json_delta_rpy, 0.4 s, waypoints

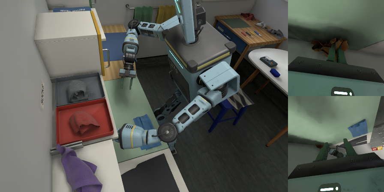R 404 -128 139, 30 64 -70, -90 43 1, 48. L 748 200 31, 71 -7 -70, 10 100 0, 7. Base. Camera 657 667 1012, -30 -59 -75, -93 35 10

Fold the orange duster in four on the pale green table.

{"right": {"position": {"x": -2.1, "y": 3.1, "z": 1.9}, "rotation": {"roll": 2.3, "pitch": -0.9, "yaw": 0.5}}, "left": {"position": {"x": -70.3, "y": -7.9, "z": 20.6}, "rotation": {"roll": -0.4, "pitch": 0.1, "yaw": -2.0}, "grip": 0.05}, "base": {"forward": -0.3, "left": 0.0, "turn_left": 0.0}}
